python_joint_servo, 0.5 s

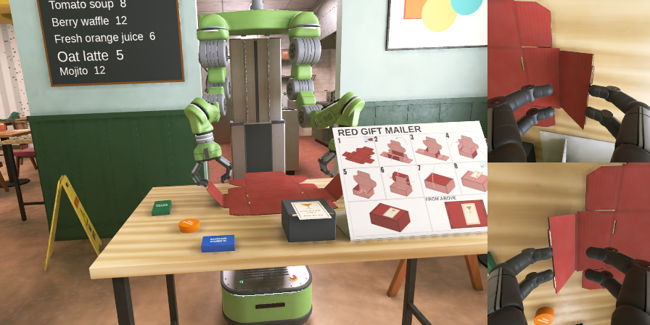R joints 8 -32 86 41 48 -118 -58, 452 -214 64, 0 15 -99, 0 99 15, 45, tips 18 -29 131, 18 32 130, -18 32 130, -18 -31 131. L joints 9 -18 52 72 61 -137 -44, 453 220 62, 0 -15 -99, 0 99 -15, 48, tips 18 34 132, 18 -29 130, -18 -29 130, -18 33 131. Torso joints 730. Base. Camera 1500 -174 368, -97 6 -22, 7 100 -4
right.servo_j([0.144, -0.551, 1.493, 0.712, 0.844, -2.066, -1.005])
right.gripper.move(0.045)
right.move_thumb(0.018, -0.029, 0.131)
right.move_index(0.018, 0.032, 0.130)
right.move_middle(-0.018, 0.032, 0.130)
right.move_ring(-0.018, -0.031, 0.131)
left.servo_j([0.159, -0.309, 0.910, 1.261, 1.063, -2.399, -0.773])
left.gripper.move(0.048)
left.move_thumb(0.018, 0.034, 0.132)
left.move_index(0.018, -0.029, 0.130)
left.move_middle(-0.018, -0.029, 0.130)
left.move_ring(-0.018, 0.033, 0.131)
torso.move(0.730)
base.move(0.000, 0.000, 0.000)

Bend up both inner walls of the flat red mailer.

right.servo_j([0.264, -0.483, 1.395, 0.694, 0.826, -2.019, -1.153])
right.gripper.move(0.046)
right.move_thumb(0.018, -0.031, 0.131)
right.move_index(0.018, 0.032, 0.131)
right.move_middle(-0.018, 0.032, 0.131)
right.move_ring(-0.018, -0.032, 0.131)
left.servo_j([0.278, -0.252, 0.819, 1.239, 1.022, -2.335, -0.942])
left.gripper.move(0.047)
left.move_thumb(0.018, 0.032, 0.132)
left.move_index(0.018, -0.031, 0.131)
left.move_middle(-0.018, -0.032, 0.131)
left.move_ring(-0.018, 0.032, 0.130)
